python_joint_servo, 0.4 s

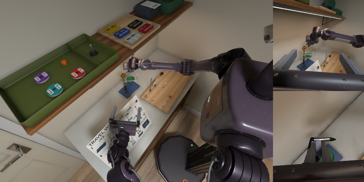R joints 38 26 -33 78 -1 -84 -96, 686 -310 248, 47 -47 -74, -82 -54 -17, 14. L joints 8 52 -5 115 -48 29 -128, 480 112 420, 28 -96 -8, -96 -28 3, 110. Torso joints 917. Base. Camera 297 355 988, 26 -52 -81, -92 -39 -5
right.servo_j([0.657, 0.446, -0.577, 1.366, -0.024, -1.460, -1.678])
right.gripper.move(0.014)
left.servo_j([0.139, 0.912, -0.095, 2.012, -0.831, 0.500, -2.238])
left.gripper.move(0.110)
torso.move(0.917)
base.move(0.000, 0.000, 0.000)

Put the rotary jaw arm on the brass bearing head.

right.servo_j([0.668, 0.437, -0.592, 1.359, -0.021, -1.465, -1.670])
right.gripper.move(0.000)
left.servo_j([0.138, 0.913, -0.094, 2.012, -0.831, 0.501, -2.239])
